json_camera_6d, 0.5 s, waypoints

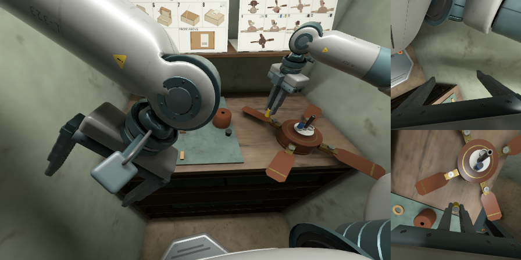R 314 -85 594, 0 69 73, 26 70 -66, 20. L -189 103 269, -70 57 43, -71 -58 -39, 128. Base. Camera 556, 0 -68 -73
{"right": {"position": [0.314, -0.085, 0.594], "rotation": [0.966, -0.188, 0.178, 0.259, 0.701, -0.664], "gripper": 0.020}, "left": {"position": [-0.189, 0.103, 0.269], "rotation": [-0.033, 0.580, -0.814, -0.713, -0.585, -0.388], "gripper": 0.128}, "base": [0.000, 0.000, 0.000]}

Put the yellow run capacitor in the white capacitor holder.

{"right": {"position": [0.514, -0.111, 0.558], "rotation": [0.997, -0.065, 0.051, 0.082, 0.723, -0.686], "gripper": 0.000}, "left": {"position": [-0.189, 0.103, 0.269], "rotation": [-0.033, 0.580, -0.814, -0.713, -0.585, -0.388], "gripper": 0.128}, "base": [0.000, 0.000, 0.000]}
